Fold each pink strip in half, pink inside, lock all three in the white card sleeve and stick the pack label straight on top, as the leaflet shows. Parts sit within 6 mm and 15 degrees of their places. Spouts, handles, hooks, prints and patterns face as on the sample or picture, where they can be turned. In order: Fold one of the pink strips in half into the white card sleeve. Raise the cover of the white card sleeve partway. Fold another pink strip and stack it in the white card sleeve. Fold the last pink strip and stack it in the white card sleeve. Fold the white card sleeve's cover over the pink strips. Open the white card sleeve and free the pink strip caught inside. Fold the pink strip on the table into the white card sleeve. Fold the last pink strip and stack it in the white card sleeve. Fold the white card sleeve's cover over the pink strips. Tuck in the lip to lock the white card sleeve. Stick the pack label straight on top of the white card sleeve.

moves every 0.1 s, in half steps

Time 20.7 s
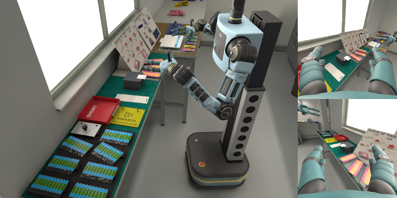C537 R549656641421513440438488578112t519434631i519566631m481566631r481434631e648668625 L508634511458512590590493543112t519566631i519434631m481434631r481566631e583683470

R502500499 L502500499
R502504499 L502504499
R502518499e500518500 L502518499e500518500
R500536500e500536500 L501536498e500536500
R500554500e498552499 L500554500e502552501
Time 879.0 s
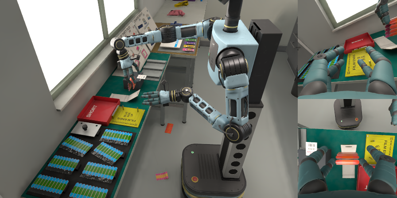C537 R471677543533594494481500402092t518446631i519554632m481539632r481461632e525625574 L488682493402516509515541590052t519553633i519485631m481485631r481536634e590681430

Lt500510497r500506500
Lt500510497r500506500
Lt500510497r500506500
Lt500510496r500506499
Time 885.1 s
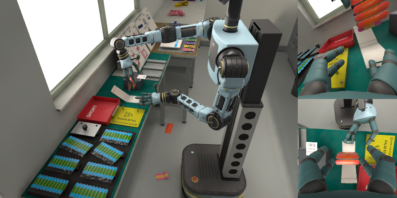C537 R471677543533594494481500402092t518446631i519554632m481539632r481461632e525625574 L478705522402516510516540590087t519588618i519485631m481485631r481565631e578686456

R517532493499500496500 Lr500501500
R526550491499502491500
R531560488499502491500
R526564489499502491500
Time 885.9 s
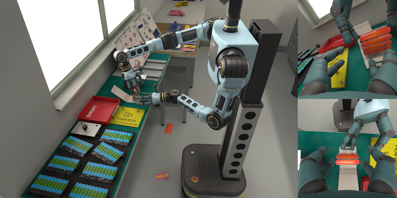C537 R476696541539592492480500402092t518446631i519554632m481539632r481461632e526634571 L478705522402516510516540590087t519588618i519485631m481485631r481565632e578686456

R477546506503500518500
R472544504505500525500
R471544506507500531500
R473546506507500538500e503522557
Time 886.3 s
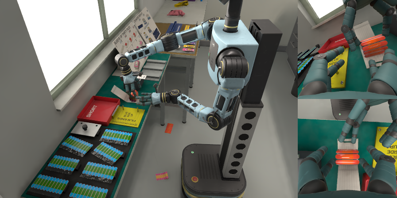C537 R471703542528596495480500402092t518446631i519554632m481539632r481461632e527637571 L478705522402516510516540590087t519588618i519485631m481485631r481565632e578686456

R477546506509500540500
R486542504506500535500
R491536501504500528500
R496528501502500520500
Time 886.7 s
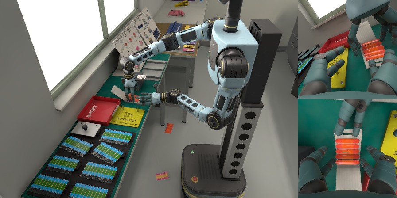C537 R467711543506600499480500402092t518446631i519554632m481539632r481461632e528640581 L478705522402516510516540590087t519588618i519485631m481485631r481565632e578686456

R500524500502500513500
hold
hold
R500502500499500502500
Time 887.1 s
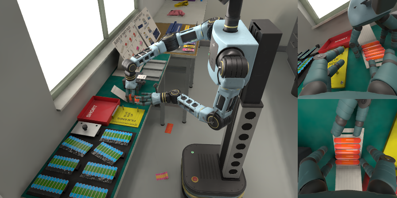C537 R467713543502600500480500402092t518446631i519554632m481539632r481461632e529642583 L478705522402516510516540590087t519588618i519485631m481485631r481565632e578686456

hold
hold
hold
R502498499
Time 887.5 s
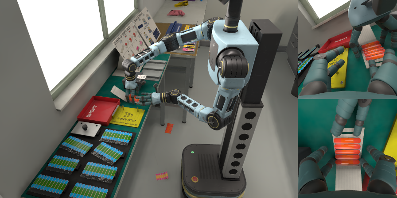C537 R467714543502600500480500402092t518446631i519554632m481539632r481461632e529642583 L478705522402516510516540590087t519588618i519485631m481485631r481565632e578686456

hold
hold
hold
hold
